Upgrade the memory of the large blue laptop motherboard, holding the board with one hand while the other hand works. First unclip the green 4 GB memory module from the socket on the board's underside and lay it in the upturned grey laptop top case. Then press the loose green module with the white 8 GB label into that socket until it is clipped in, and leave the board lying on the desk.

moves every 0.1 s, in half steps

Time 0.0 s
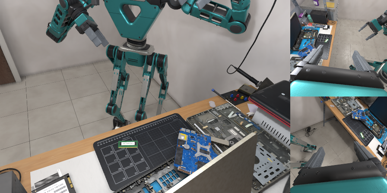C538 R459590450563568463491459409094e387602511 L539543436431560459456510589094e610571484

hold
hold
L501502494502498502500
L504504487507492505500
L508508478514488508500e495506493
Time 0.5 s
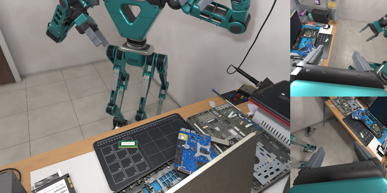C538 R459590450563568463491459409094e387602510 L539544434431560458452506588094e610571484

L511512470518484509500e492510487
L511518460522478510500e492510487
L514524453529474513500e492510489
L515530447531472515500e490514488
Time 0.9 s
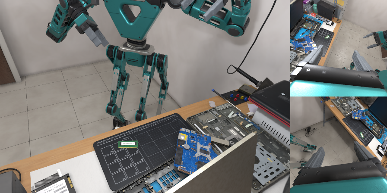C538 R459590450563568463491459409094e387602510 L542548425433561458438485577094e608573481

L514538441535468514500e487516482
L514546437539464514500e484514478
L513554435543460513500e481514475
L511564433545458513500e482516477
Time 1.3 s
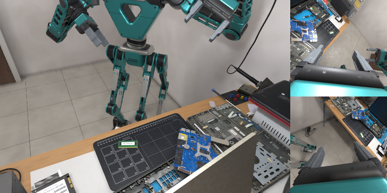C538 R459590450563568463491459409094e387602511 L545559411437567460424457548094e605576477

L509572432546456510500e479514473
L507578434548454508500e477512470
L504584438547452504500e475510470
L502588443546450498500e475506470
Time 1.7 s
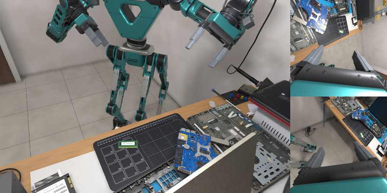C538 R459590450563568463491459409094e387602510 L547577397447577466417444501094e599579470

L501590447544448495500e472502466
L504590451541448489500e472500466
L507586458536448486500e472498468
L510582464531448482500e472494468
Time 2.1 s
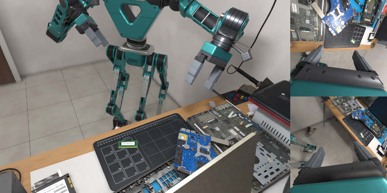C538 R459590450563568463491459409094e387602511 L548596387465590475423457453094e593579463

L515574467527450479500e473492470
L517566471522452476500e473488470
L522556474516454475500e475486472
L527544477512456474500e476486476
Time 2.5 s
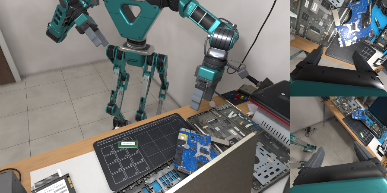C538 R459590450563568463491459409094e387602510 L552610380490598482440480422094e587577456

L531534478507458472500e476486478
L531526480502462475500e482482481
L530518483500468478500e483486485
L528512485498472478500e483488485
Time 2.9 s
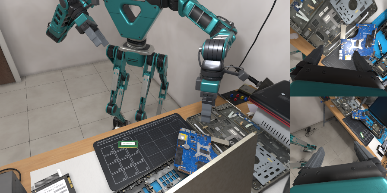C538 R459590450563568463491459409094e387602511 L559616376513598485461491408094e582573451

L524508488497476480500e486490488
L521502490497482484500e491490493
L515500493498488490500e493492493
L511500494497492494500
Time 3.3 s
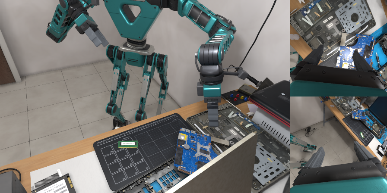C538 R459590450563568463491459409094e387602511 L563616374525596486473493404094e580571449

L506500497497496496500
hold
hold
L502506498500500500496
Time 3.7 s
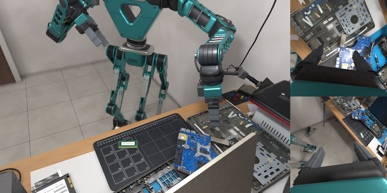C538 R459590450563568463491459409094e387602510 L564616374526595485474492404094e580571449

L503512495500500500484
L506522489
L509532484500500500472
L511542482
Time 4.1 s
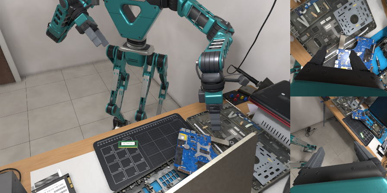C538 R459590450563568463491459409094e387602510 L565622371526595485474493404068e578572448

L513546480500500500478
L515546479498500498500
L513542482498500498491
L512538486
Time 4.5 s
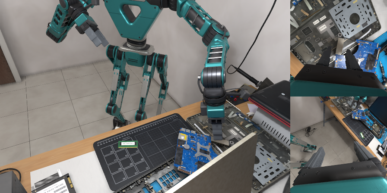C538 R459590450563568463491459409094e387602510 L568632367527595485474492404046e574575447

L510534488
L507528493
L505520495
L504514497
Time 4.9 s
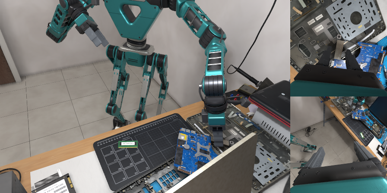C538 R459590450563568463491459409094e387602510 L570637366527595485474492404046e571577446

L502508498
L502504500
hold
L500500500500500500460
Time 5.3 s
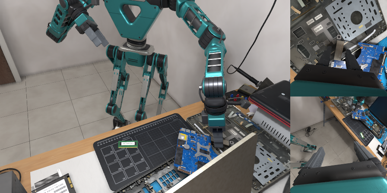C538 R459590450563568463491459409094e387602510 L570638366527595485474492404046e570577446

L500500500500500500460
L500500500500500500460
L500500500500500500465
hold
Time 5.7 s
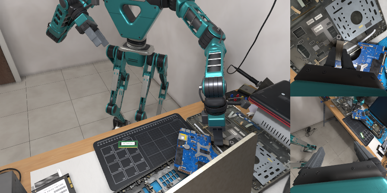C538 R459590450563568463491459409094e387602510 L570638366527595485474492404022e570577446

hold
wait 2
L500496500
L500490500
L500480498
